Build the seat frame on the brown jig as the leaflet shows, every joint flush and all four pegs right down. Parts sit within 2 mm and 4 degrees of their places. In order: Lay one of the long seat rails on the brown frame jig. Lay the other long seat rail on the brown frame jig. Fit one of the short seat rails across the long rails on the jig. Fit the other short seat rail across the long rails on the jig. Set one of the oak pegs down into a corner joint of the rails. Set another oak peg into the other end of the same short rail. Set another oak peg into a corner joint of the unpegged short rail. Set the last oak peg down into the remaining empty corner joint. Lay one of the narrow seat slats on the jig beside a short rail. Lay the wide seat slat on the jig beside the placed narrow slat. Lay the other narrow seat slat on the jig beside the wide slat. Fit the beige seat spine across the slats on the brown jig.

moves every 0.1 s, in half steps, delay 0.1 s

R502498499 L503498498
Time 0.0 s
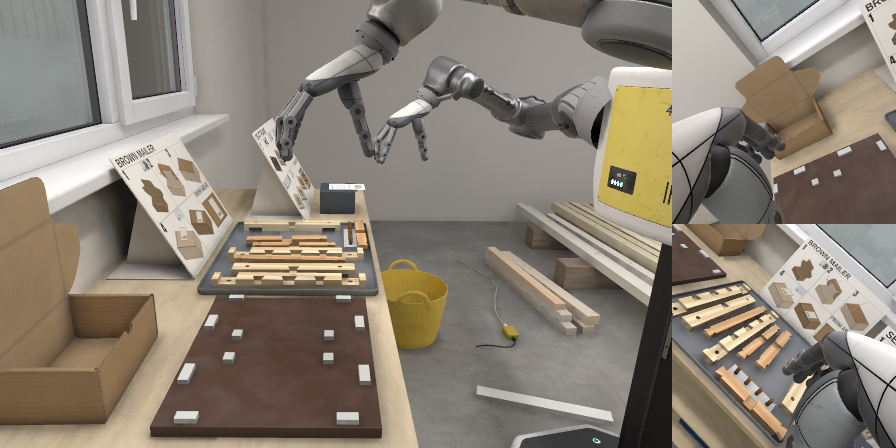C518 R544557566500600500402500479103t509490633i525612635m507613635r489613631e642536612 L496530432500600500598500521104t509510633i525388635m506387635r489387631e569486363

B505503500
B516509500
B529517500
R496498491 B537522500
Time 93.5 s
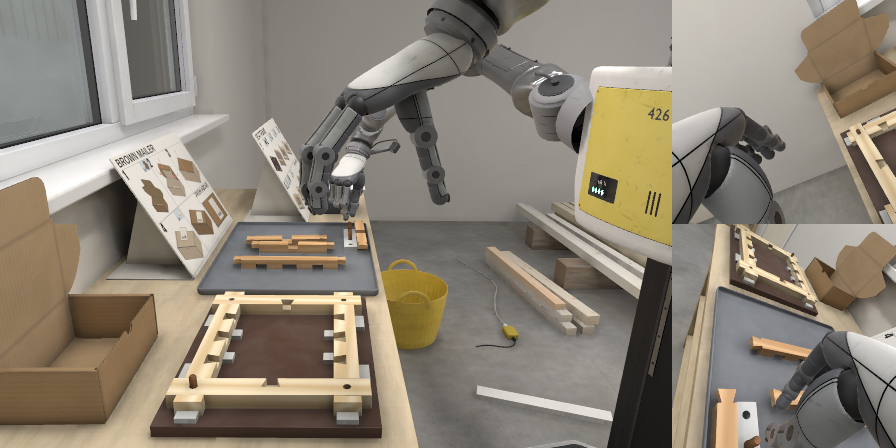C518 R509591552500600499446499416006t516534634i517567635m507547581r489543571e591491589 L509529366500600500598500521104t509510633i525388635m506387635r489387631e591488305

R504520505
hold
hold
hold
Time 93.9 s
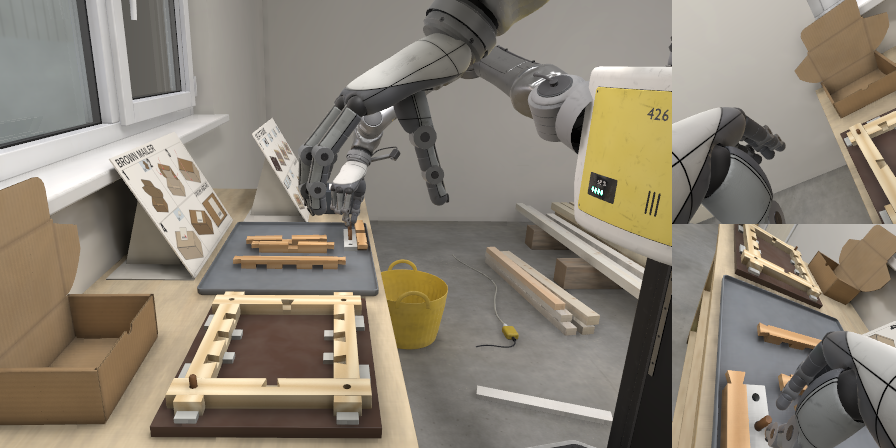C518 R510595554500600500446500416006t516534634i517567635m507547581r489543571e590492589 L509530366500600500598500521104t509510633i525388635m506387635r489387631e591488305

R502498499
hold
R501498494
hold
hold
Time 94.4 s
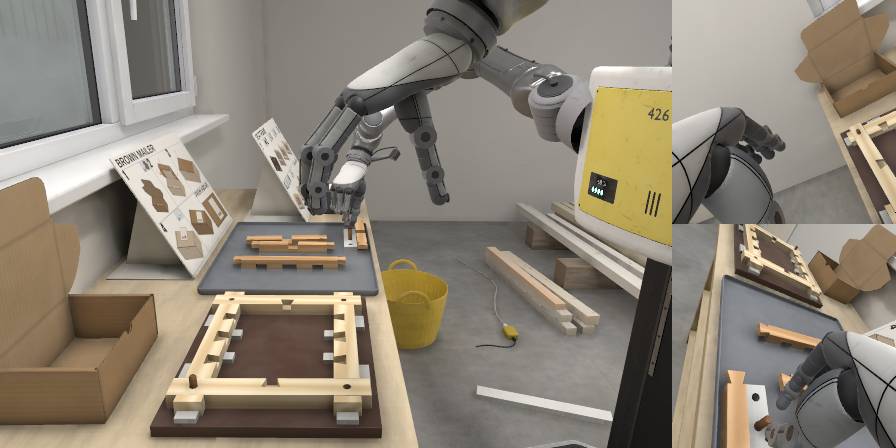C518 R510595553500600500446500416006t516534634i517567635m507547581r489543571e589492589 L509530366500600500598500521104t509510633i525388635m506387635r489387631e591488305

R502500499
R502514496
R502526496
R502528496
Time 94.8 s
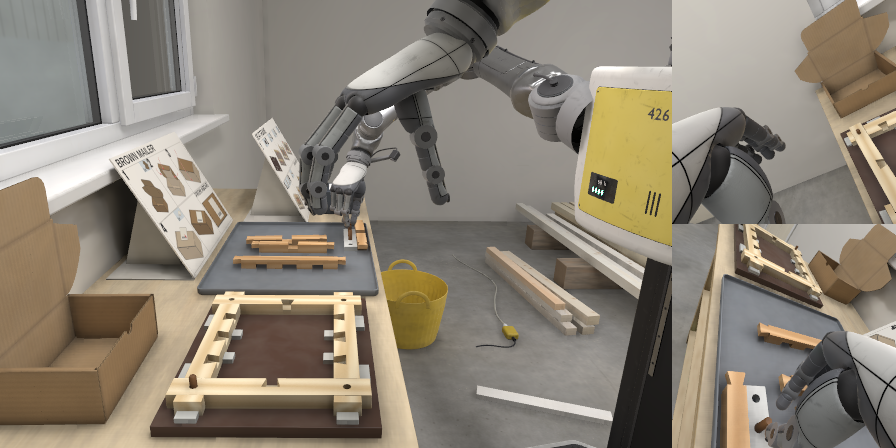C518 R510596553500600500446500416006t516534634i517567635m507547581r489543571e589493589 L509529366500600500598500521104t509510633i525388635m506387635r489387631e591488305

R502522499
R502510499
hold
hold
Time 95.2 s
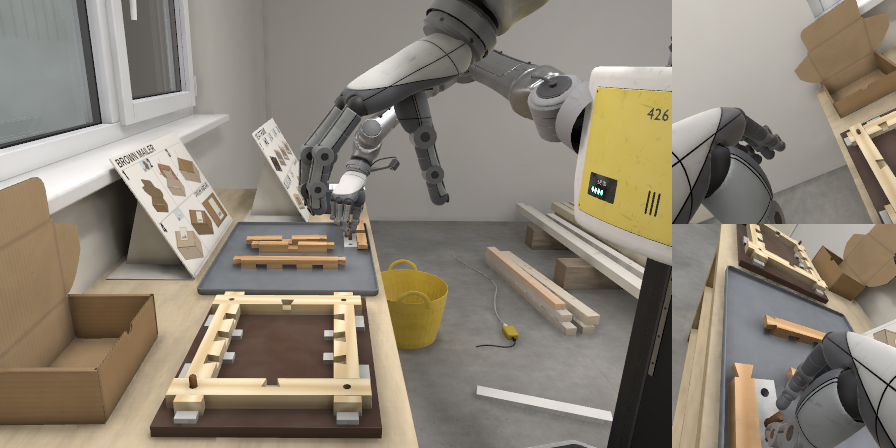C518 R510601553500600500446500416006t516534634i517567635m507547581r489543571e586495589 L509530366500600500598500521104t509510633i525388635m506387635r489387631e591488305

Rt500501500i500499500
R502498499t501504500i500496500
Ri500496500
Rt501504500i501495500
Rt501504500i501495500
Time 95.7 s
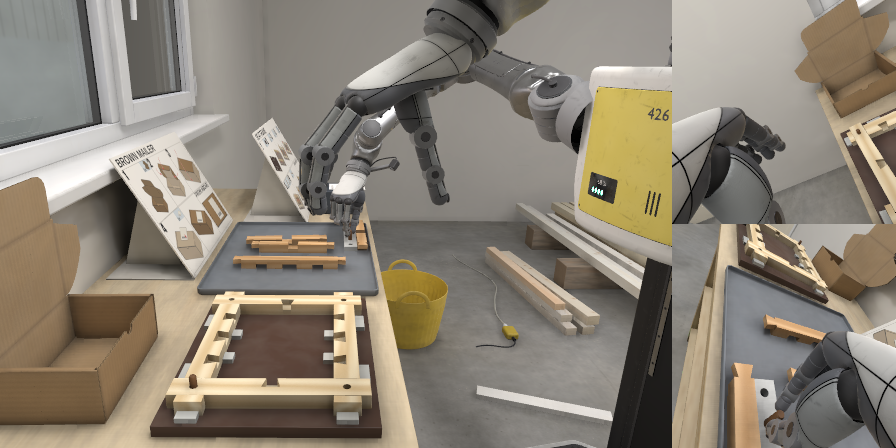C518 R509602553500600500446500416001t516538634i517563636m507547581r489543571e586495589 L509530366500600500598500521104t509510633i525388635m506387635r489387631e591488305

Rt500499500i500497500
Rt500504498i500495498m500500499r500500499
Rt501510496i501491496m500500496r500500497
Rt501515495i502488495
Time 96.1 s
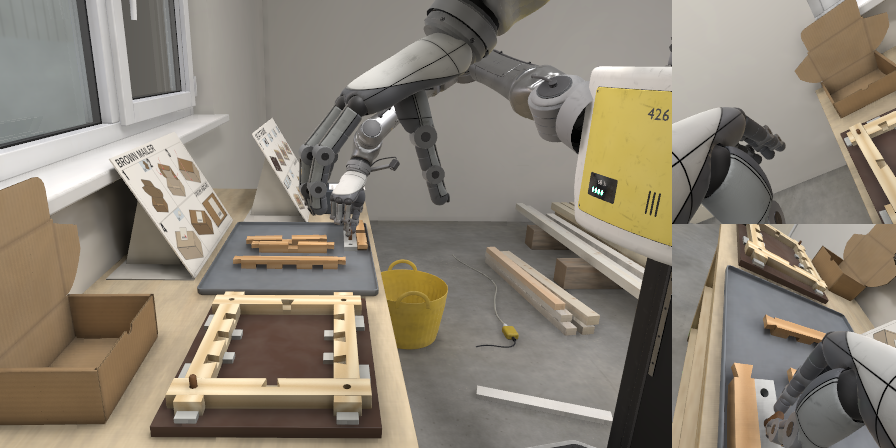C518 R509601553500600500446500416000t517539634i517561635m507547579r489543570e586495589 L509530366500600500598500521104t509510633i525388635m506387635r489387631e591488305

Rt501514496m500500496r500500497
Rt501513496m500500497r500500497
Rt501512496m500500497r500500497
Rt501512496m500500497r500500497
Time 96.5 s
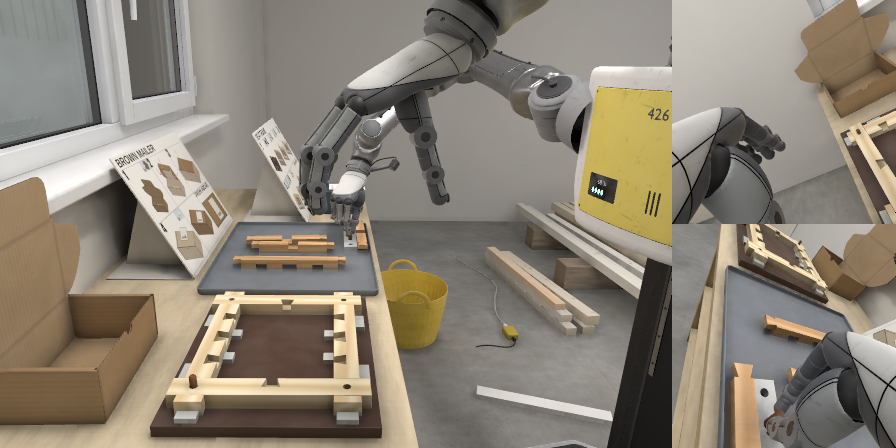C518 R509602553500600500446500416000t517540634i517560635m507547575r489543566e586495589 L509530366500600500598500521104t509510633i525388635m506387635r489387631e591488305

R502494499t501512496m500500497r500501497
R502480499t501513496m500500497r500501497
R502460496t501513496m500500497r500501497
R504436482t501512496m500500497r500501498
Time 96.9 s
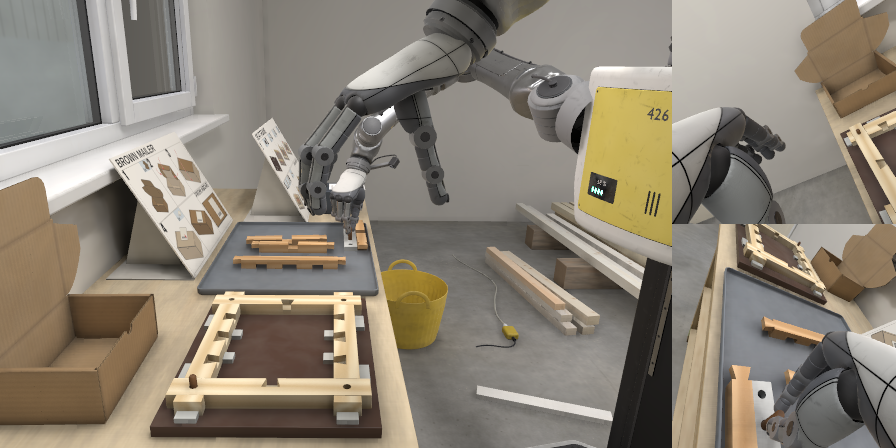C518 R509597552500600500446500416000t517540634i517560635m507548571r489544562e588493589 L509530366500600500598500521104t509510633i525388635m506387635r489387631e591488305

R502424463500498500500t501512496m500501497
R499438433500494500500t501512496r500502499
R497462407500492500500t501513496
R497482392500490500500t501513496
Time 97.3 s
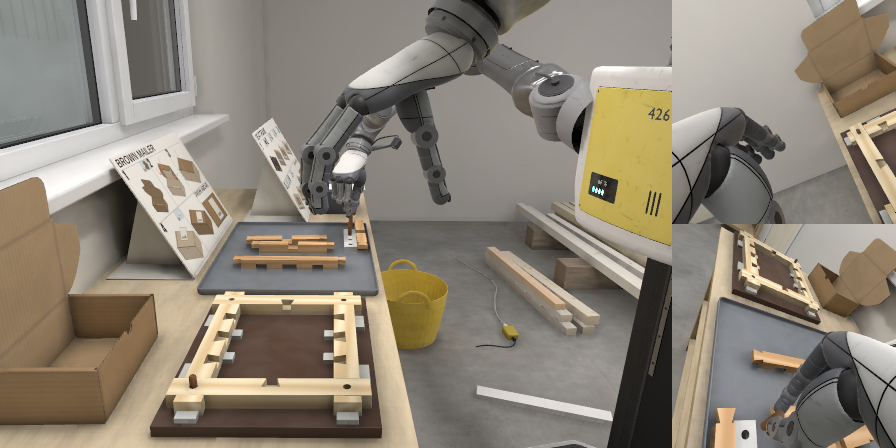C518 R509585539500600500449500414000t517540634i517560635m507549568r489547560e590491589 L509529366500600500598500521104t509510633i525388635m506387635r489387631e591488305

R497492390500490500500t501512496
R499496388498490501500t501512496e444522489
R499498388498492501500t501512496
R499496388498492501500t501513496
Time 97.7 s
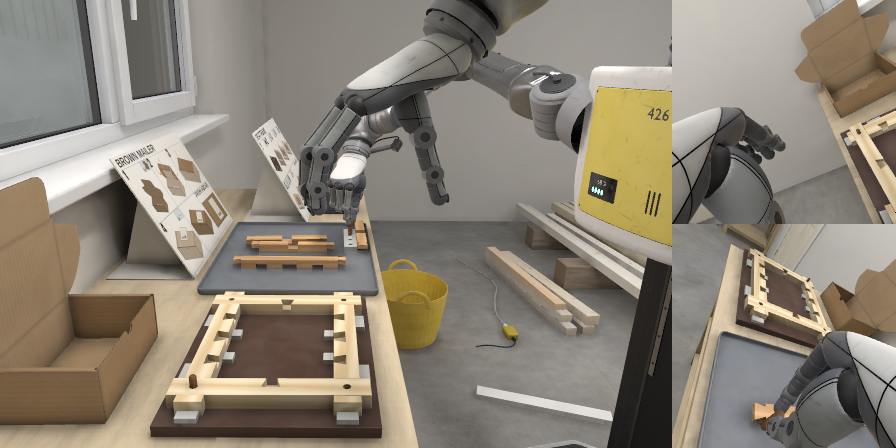C518 R508584516500600501456501410000t517540634i517560635m507549568r489547560e579495587 L509529366500600500598500521104t509510633i525388635m506387635r489387631e591488305

R500500390498490501500t501513496
R499500388498490501500t501512496
R499500388498490501500t501512496
R499498388498492501500t501513496e417534457
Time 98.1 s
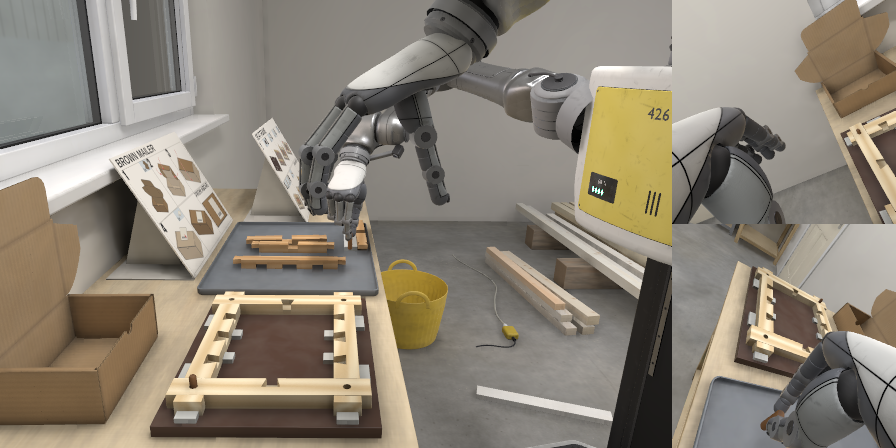C518 R507584492500600500462500407000t517540634i517560635m507549568r489547560e564503582 L509530366500600500598500521104t509510633i525388635m506387635r489387631e591488305

R500498390498492501500t501513496
R500498390498490501500t501513496
R498498391500490500500t501513496
R497498390500490500500t501512495
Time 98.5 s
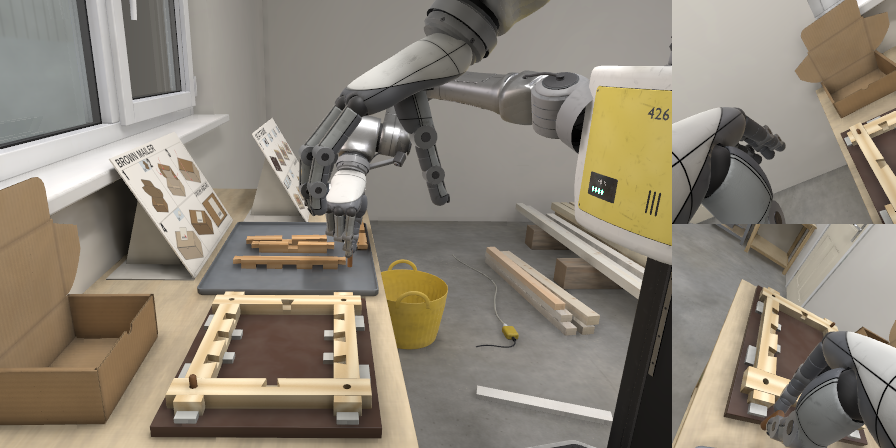C518 R506584468501600501469501405000t517540634i517561635m507549568r489547560e546510570 L509530366500600500598500521104t509510633i525388635m506387635r489387631e591488305

R497498390498490501500t501512495
R498498391498490501500t501512496e430526417
R498496391498492501500t501512496
R498498391500492503500t501512496
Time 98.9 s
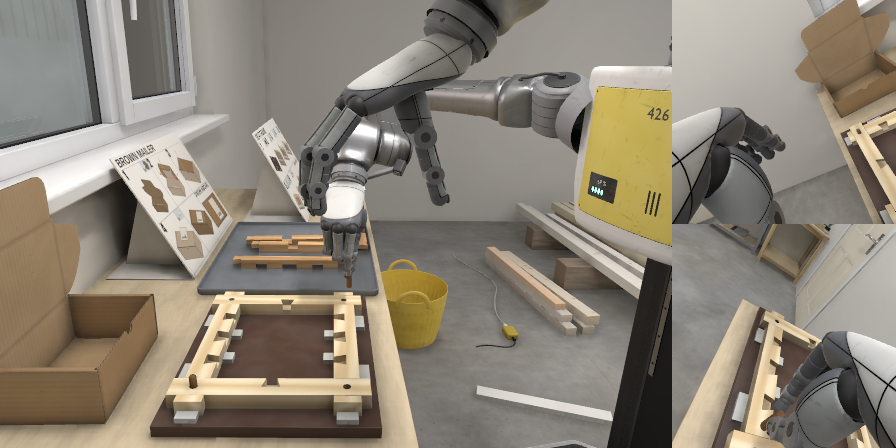C518 R505584444501600501476501403000t517540634i517560635m507549568r489547560e531516552 L509530366500600500598500521104t509510633i525388635m506387635r489387631e591488305

R498498391498490501500t501513496
R498498391498490501500t501513496
R498498391498490501500t501513496
R498498391498492501500t501512496e465510394
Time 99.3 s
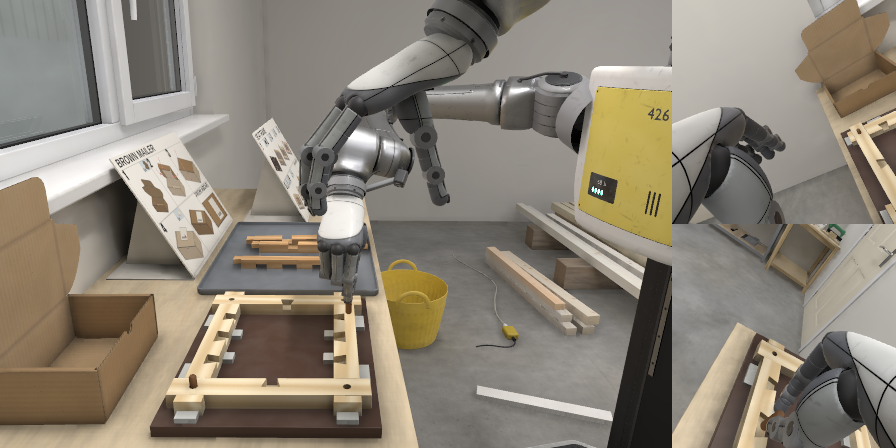C518 R504584420501600501483501401000t517540634i517561635m507549568r489547560e520520531 L509530366500600500598500521104t509510633i525388635m506387635r489387631e591488305

R497498392498492501500t501512496e473506398
R498502401498492501500t501512496e480510400
R498508411500492503500t501512496e487510410
R497514430498494504500t501512496
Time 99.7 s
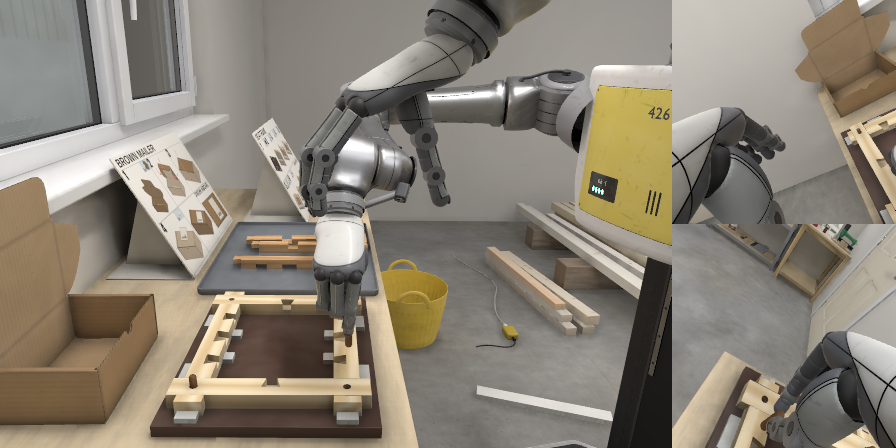C518 R504585400501600501488501401000t517540634i517560635m507549568r489547560e516521514 L509530366500600500598500521104t509510633i525388635m506387635r489387631e591488305

R499522448497496502500t501513496
R500524473t501513496
R500522493498498501500t501512496
R500514503t501512496
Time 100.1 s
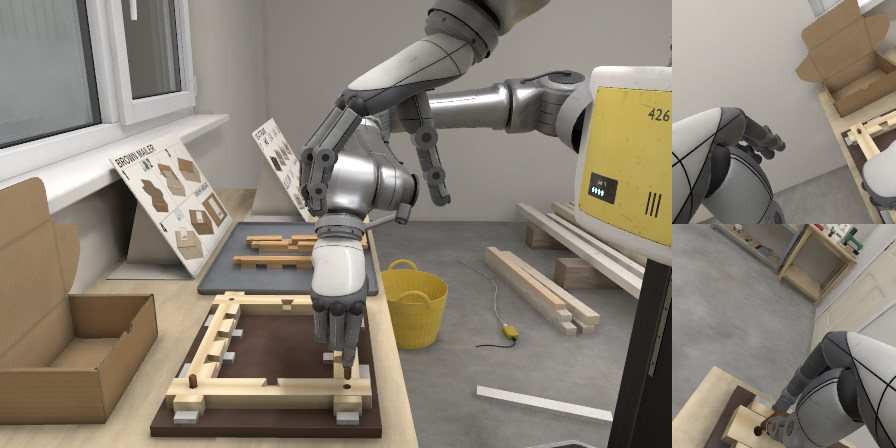C518 R503590390500600501491501400000t517540634i517561635m507549568r489547560e515524502 L509530366500600500598500521104t509510633i525388635m506387635r489387631e591488305

Rt501512496
Rt501513496
Rt501513496
Rt501512496
Rt501512496
R502498503t501513496
R502498506t501513496
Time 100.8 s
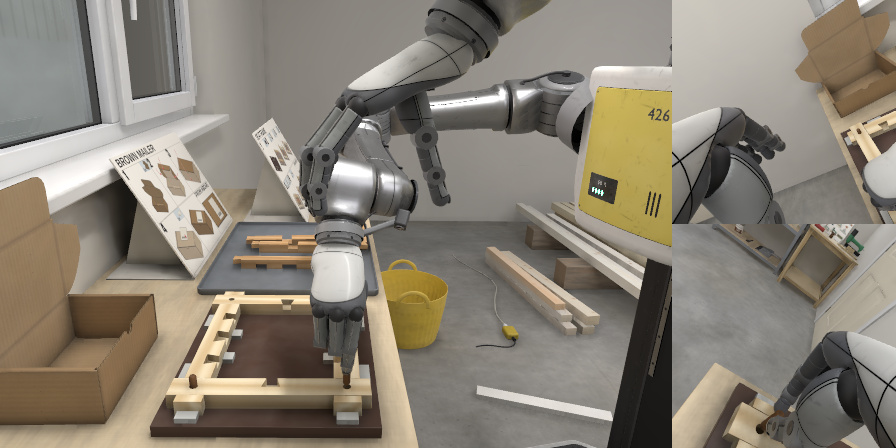C518 R503591390500600500492500400000t517540634i517561635m507549568r489547560e515526501 L509530366500600500598500521104t509510633i525388635m506387635r489387631e591488305

Rt501513496
Rt501512496
Rt501512495
Rt501513495
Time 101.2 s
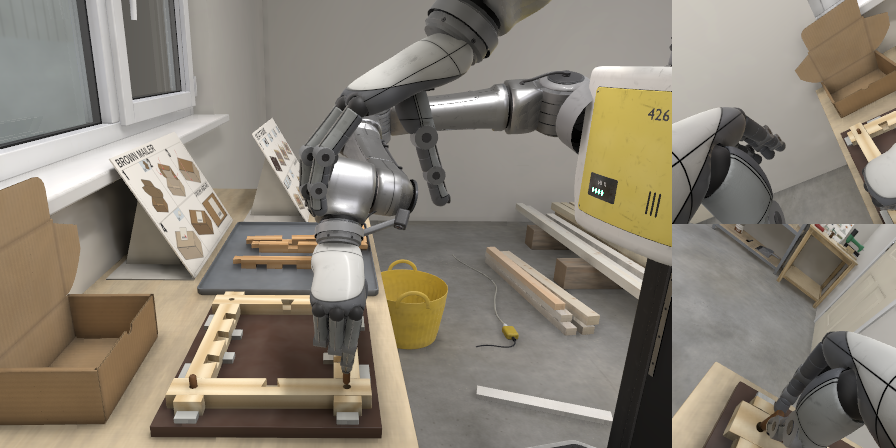C518 R503591390500600500492500400000t517540634i517561635m507549568r489547560e515526502 L509530366500600500598500521104t509510633i525388635m506387635r489387631e591488305

R503500500t501513496
R503504500t500512496
R501506502t500512496
R501504502t500513496
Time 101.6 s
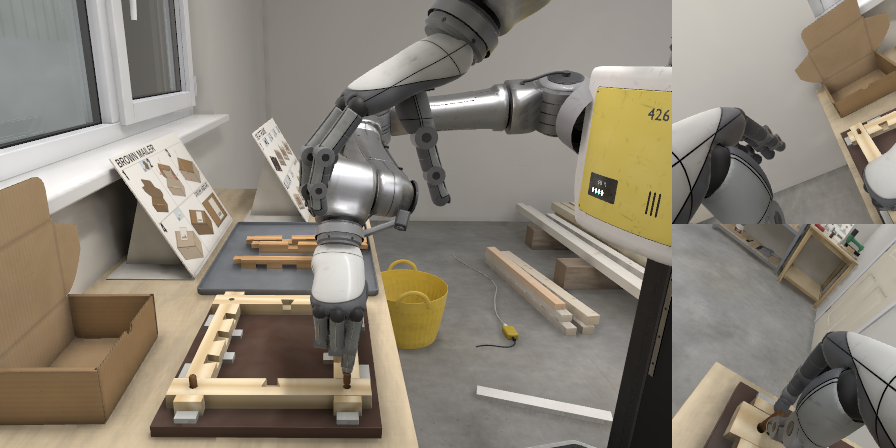C518 R503592390500600500492500400000t517540634i517561635m507549568r489547560e515526502 L509530366500600500598500521104t509510633i525388635m506387635r489387631e591488305

R501502502t501513496
R504502502t500513496
Rt500513496
R504500505t500513496
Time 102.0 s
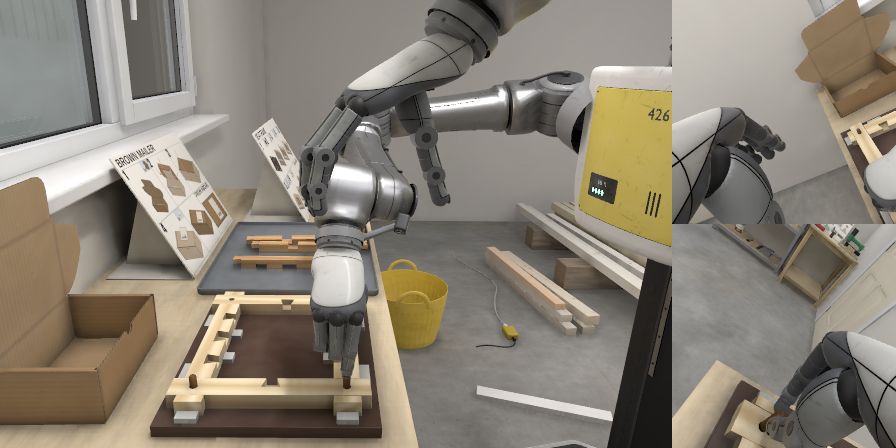C518 R503593390500600500492500400000t517540634i517561635m507549568r489547560e515527502 L509530366500600500598500521104t509510633i525388635m506387635r489387631e591488305

R501500504t500513496
R498500504t500513496
R500502503t500513495
R501506502t500513495
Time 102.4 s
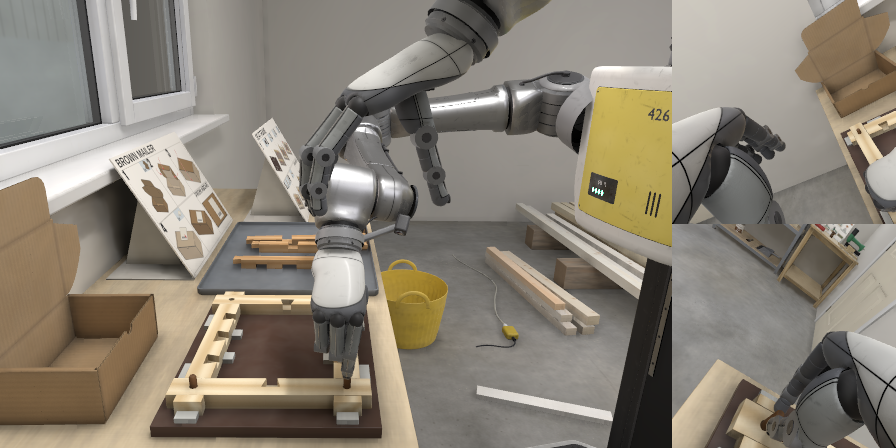C518 R503593390500600500492500400000t517540634i517561635m507549568r489547560e515527502 L509530366500600500598500521104t509510633i525388635m506387635r489387631e591488305

R503510500t500512495
R503510500t500512496
R502510503t500512496
R502508503t500512496
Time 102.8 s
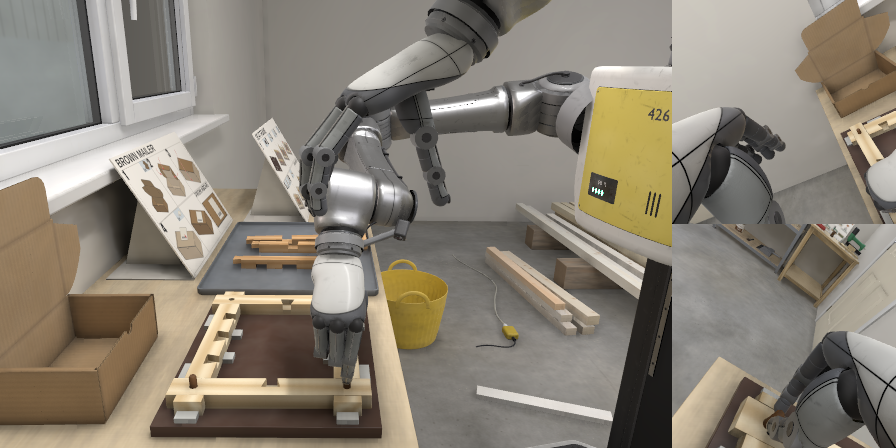C518 R503596390500600500492500400000t517540634i517561635m507549568r489547560e516529502 L509530366500600500598500521104t509510633i525388635m506387635r489387631e591488305

R501508502t500513496
R503510500t500513496
Rt500513496
R501502502t500513496
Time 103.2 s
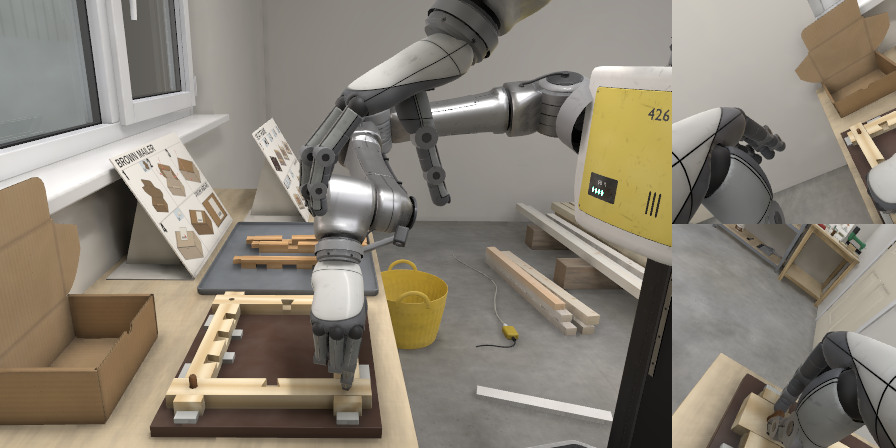C518 R503598390500600500492500400000t517540634i517561635m507549568r489547560e516531501 L509530366500600500598500521104t509510633i525388635m506387635r489387631e591488305

Rt500513496
Rt500513496
Rt500512496
Rt500506498i501494498
R502498503t500500499i500500501
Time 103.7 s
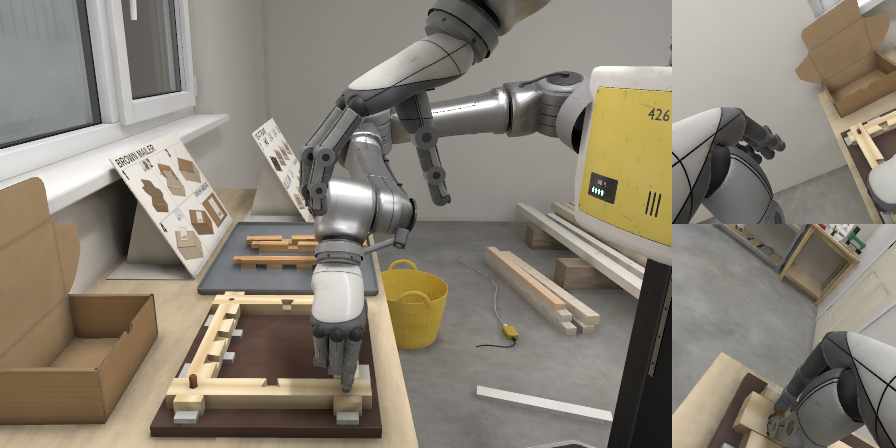C518 R503598390500600500492500400000t517540634i517561635m507549568r489547560e516531501 L509530366500600500598500521104t509510633i525388635m506387635r489387631e591488305

Rt500499500i500501500
hold
Ri500501499
Rt500499500i500501500
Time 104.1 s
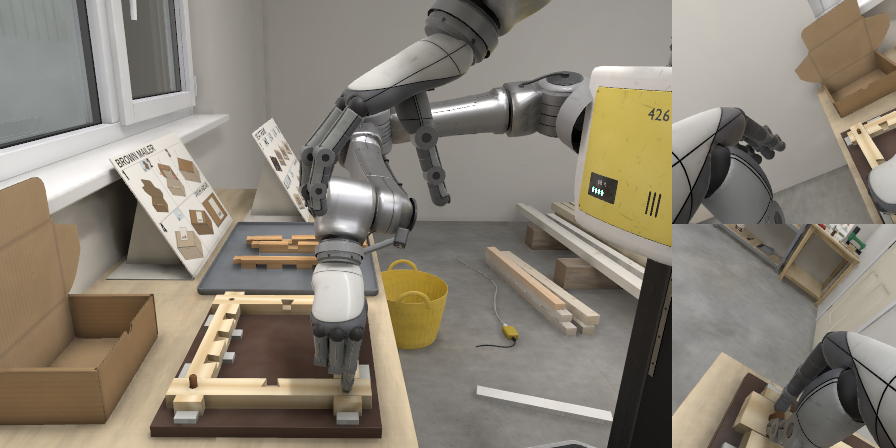C518 R503598390500600500492500400001t516538634i517562635m507549568r489547560e516531501 L509530366500600500598500521104t509510633i525388635m506387635r489387631e591488305

Rt499496500i499506500m500500501
Rt499493500i499508500m500500502r500498505
Rt499495500i498509500m500499507r500497507
Ri500503500m500499504r500497507
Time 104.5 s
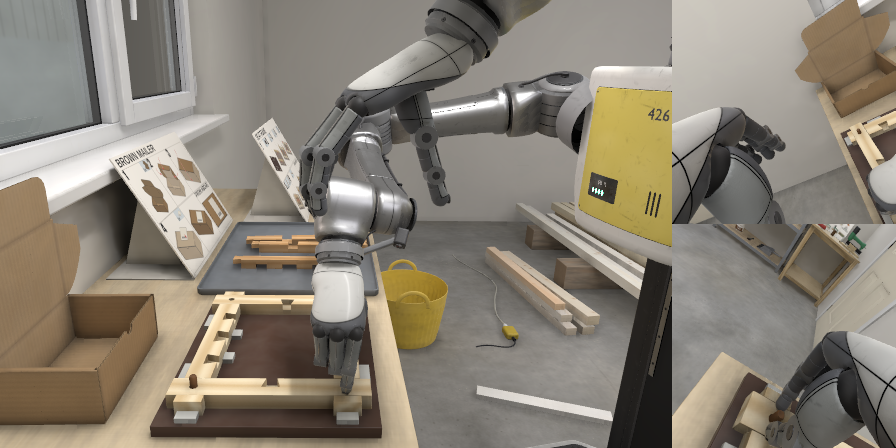C518 R503598390500600500492500400008t516534634i517567635m507549569r489546562e516531501 L509530366500600500598500521104t509510633i525388635m506387635r489387631e591488305

Rm500499507r500499505
R501496502i500498500m499500506r500500504
Rm499500506
R501494502
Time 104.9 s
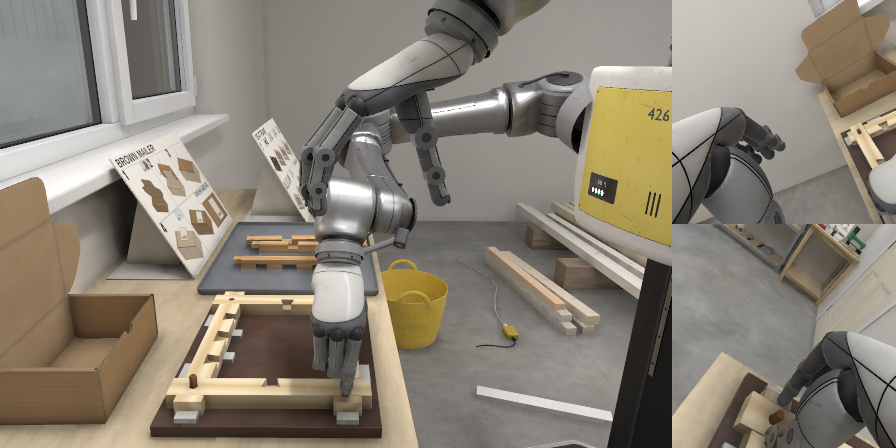C518 R503598390500600500492500400011t515531634i517570635m507547578r489543570e516530501 L509530366500600500598500521104t509510633i525388635m506387635r489387631e591488305

R502484503m500500501
R502466503
R503456520500502500500
R504454552500506500500e500466550
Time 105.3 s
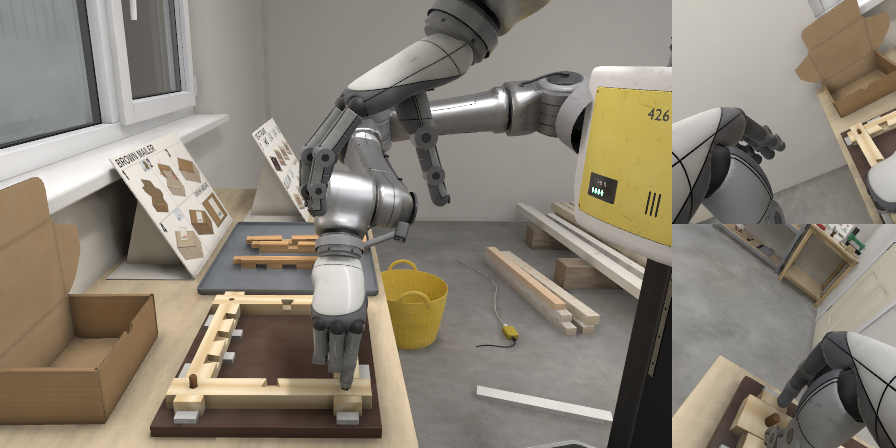C518 R503595390500600500492500400011t515531634i516570635m507547580r489544571e515528502 L509530366500600500598500521104t509510633i525388635m506387635r489387631e591488305

R504464582500506500500t500503500i500498500
R505480599500508500500
R506494608500508497500t501507498i501493498m500500498r500500498
R506498608500508497500t500501500i500498500m500500501r500500501
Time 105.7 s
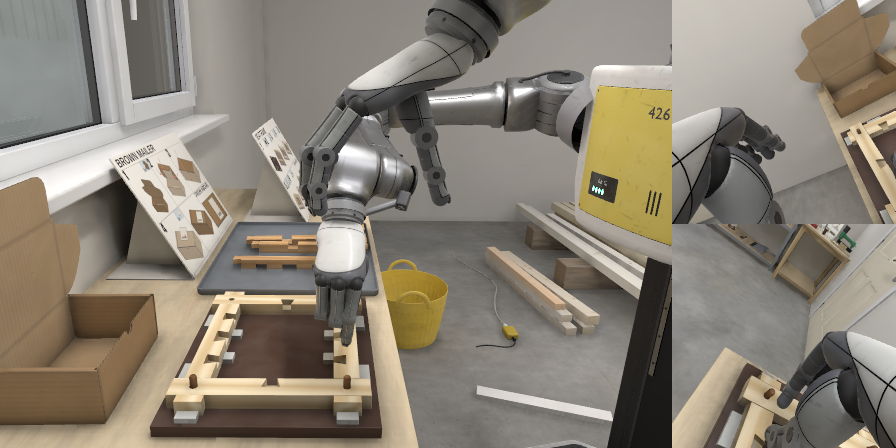C518 R504587405499600500487500401008t516533634i517568635m507547580r489544571e517523518 L509530366500600500598500521104t509510633i525388635m506387635r489387631e591488305

R505498609502508499500t500502500i500498500m500500501r500500501
R506500608502508499500t499497501i499503501e537486595
R506502608502508499500t499500500i500499500e541480591
R505500609502508499500t500499501i500501501e546478588
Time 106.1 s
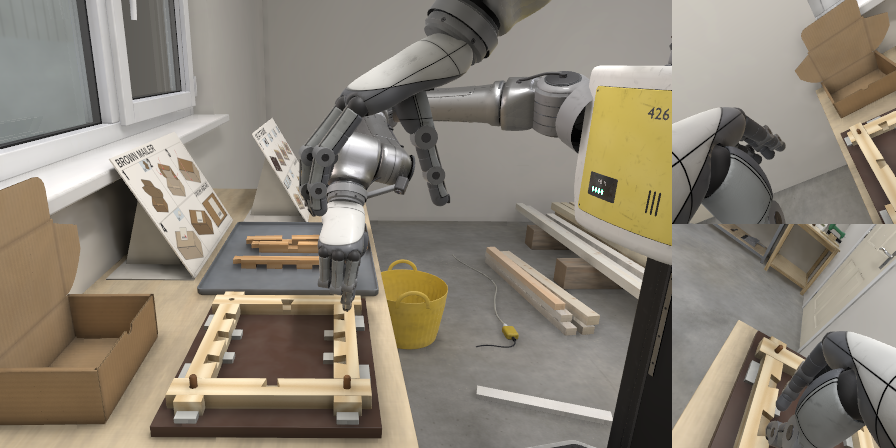C518 R505587431499600500480499402005t516535634i517566635m507547580r489544571e526520544 L509530366500600500598500521104t509510633i525388635m506387635r489387631e591488305

R505500609502510499500e552476586
R506500608500510497500i500501500
R506500608500508497500
R505500606500508500500
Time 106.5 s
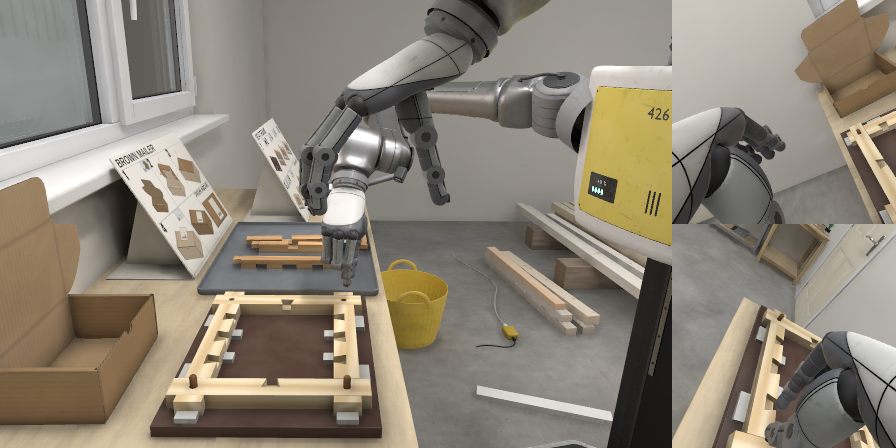C518 R506587452500600500474500403006t516534635i517567636m507547580r489544571e535516559 L509530366500600500598500521104t509510633i525388635m506387635r489387631e591488305

R505500606500508500500
R506500608502508499500
R507500605502508499500
R505498606502510499500
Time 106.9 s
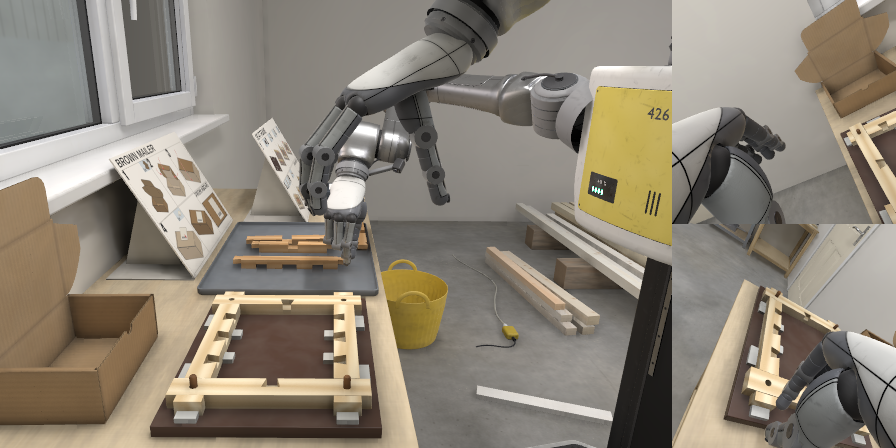C518 R507587478500600499468499405006t516534635i517567635m507547580r489544571e555508577 L509530366500600500598500521104t509510633i525388635m506387635r489387631e591488305

R505498606502510499500
R505498606502508499500
R505500604502508499500
R505500604502508499500
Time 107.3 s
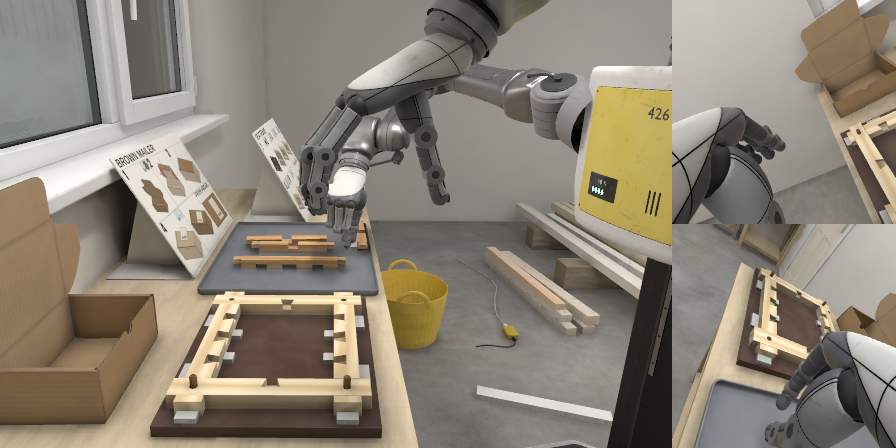C518 R507587501500600499461499408006t516534635i517567635m507547580r489544571e571500585 L509530366500600500598500521104t509510633i525388635m506387635r489387631e591488305

R507498605502508499500
R505498606502510499500
R504498605502510499500
R504498605502508499500
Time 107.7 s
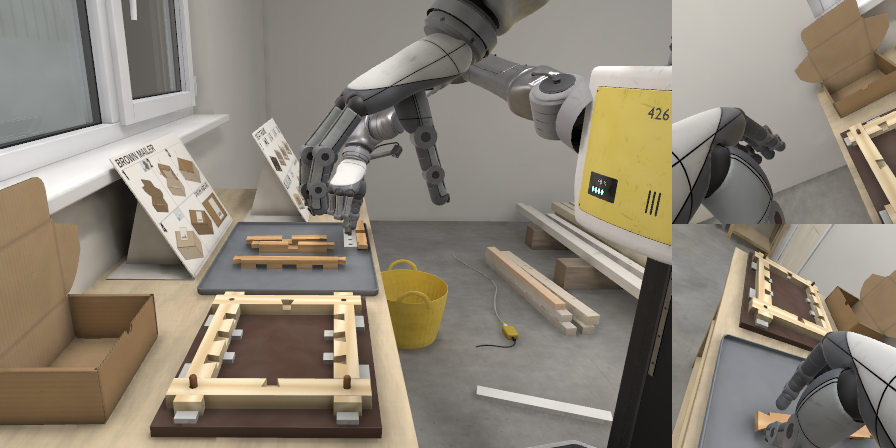C518 R508587524500600499455499411006t516535635i517567635m507547580r489544571e584494589 L509530366500600500598500521104t509510633i525388635m506387635r489387631e591488305

R507498605502508499500
R505498604502508499500
R506502601502508499500
R504506592502506499500
